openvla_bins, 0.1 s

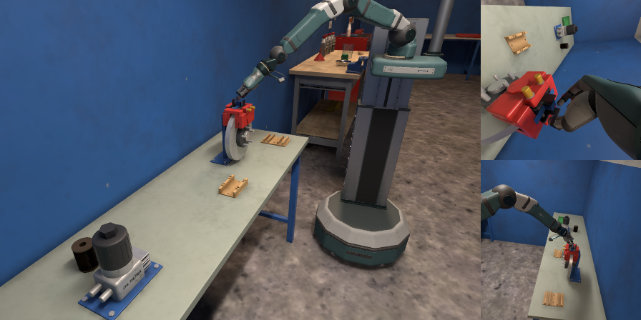R 2 -281 1333, -52 51 69, -55 42 -72, 16, tips 15 25 125, 15 69 126, 6 44 72. Base. Camera 671, -1 -89 -46

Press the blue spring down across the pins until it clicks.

129 131 131 128 129 129 42 128 128 128 128 128 128 128 128 128 128 128 128
